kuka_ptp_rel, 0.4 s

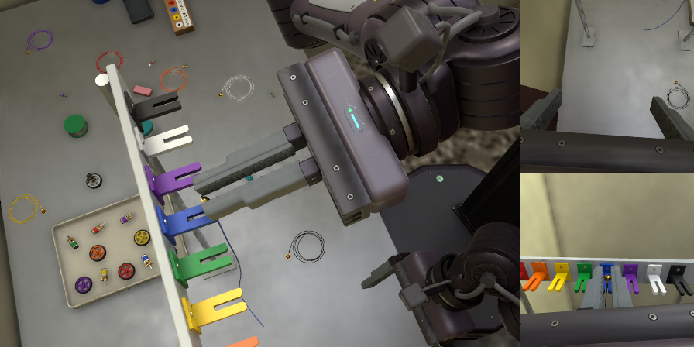R joints 76 10 -47 105 -13 -101 57, 600 -12 677, 98 -15 -16, -13 -99 9, 9. L joints -2 -4 -6 127 -67 -95 -122, 456 108 236, 54 -4 -84, -20 -98 -8, 110. Torso joints 804. Camera 618 131 1020, -14 -37 -92, -87 49 -7

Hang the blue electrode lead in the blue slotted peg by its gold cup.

R: PTP_REL {A1 0.25, A2 0.23, A3 0.02, A4 -1.41, A5 0.04, A6 1.46, A7 -0.03}
R: GRIP(6.9)
